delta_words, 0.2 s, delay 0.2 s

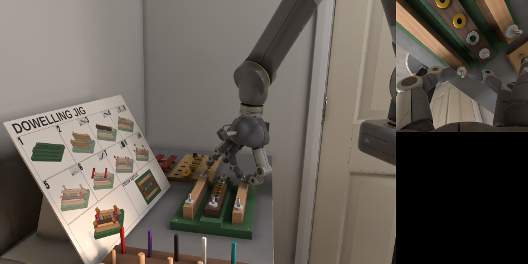R 129 326 851, -4 100 7, -54 -8 84, 23, tips 0 -24 158, 30 119 162, 0 22 161, -30 119 162. Base. Camera 1243, 0 23 97, 100 -2 0

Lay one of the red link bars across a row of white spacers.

R up 6 open 1t500499500i500505495m500501499r500505495 B500500500
